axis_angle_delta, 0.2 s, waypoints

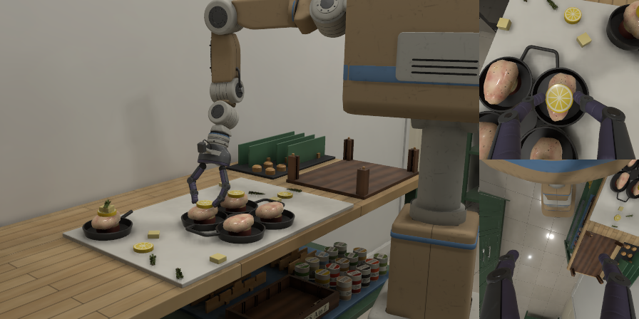R 283 29 536, 0 0 -100, 0 100 0, 126, tips 0 -74 146, 0 74 147. L -92 575 77, -46 0 -89, 1 100 0, 44, tips 0 31 146, 0 -30 147. Base. Camera -1359 -126 544, 88 42 -24, 43 -90 0

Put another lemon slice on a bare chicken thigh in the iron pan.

right position: 0.0 0.0 0.0; rotation: 0.71 -0.70 0.02 0.1
left position: -3.5 0.9 0.7; rotation: -0.01 -0.15 -0.99 0.3; gripper: 6.4; thumb: 0.0 1.0 0.0; index: 0.0 -1.0 0.0
base: 0.0 0.0 0.0
